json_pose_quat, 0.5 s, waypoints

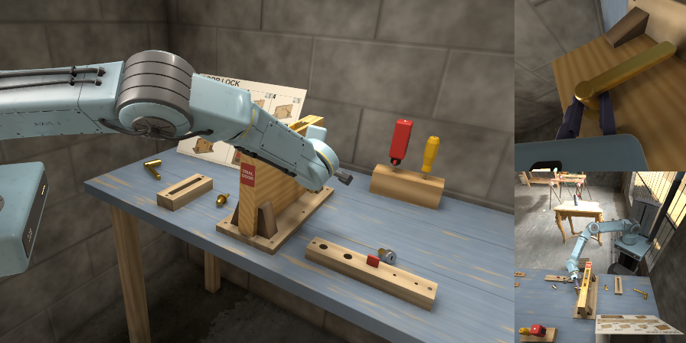R 788 3 159, 46 83 -31, -28 -19 -94, 23. Base. Camera 354 -684 486, 36 83 -42, 92 -38 5
{"arm": {"position": [0.788, 0.003, 0.159], "rotation": [0.578, -0.766, 0.263, -0.102], "gripper": 0.023}, "base": [0.000, 0.000, 0.000]}

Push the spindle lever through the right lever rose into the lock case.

{"arm": {"position": [0.783, 0.010, 0.159], "rotation": [0.579, -0.767, 0.258, -0.098], "gripper": 0.000}}
